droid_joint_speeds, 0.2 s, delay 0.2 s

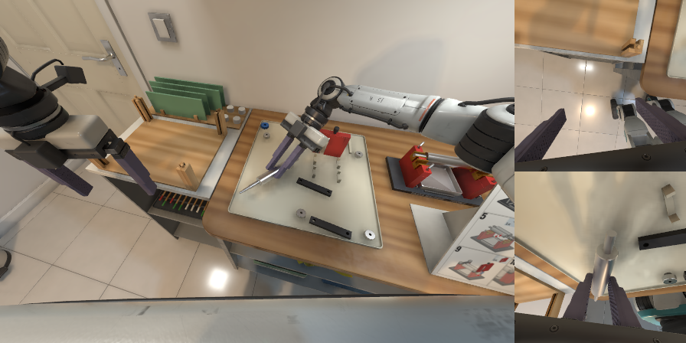R joints 82 27 -96 65 -50 78 84, 480 -59 55, -37 55 -75, -82 -57 -1, 29. L joints 98 70 -84 126 101 -100 57, 350 290 169, 0 0 -100, 0 -100 0, 128. Torso joints 390. Base. Camera 145 -1 491, 61 -1 -80, -2 -100 0

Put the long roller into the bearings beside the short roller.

[0.13, 0.03, 0.04, 0.02, 0.04, 0.18, 0.01, 1.00, 0.00, 0.00, 0.00, 0.00, 0.00, 0.00, 0.00, 0.00, 0.000, 0.000, 0.000, 0.00]
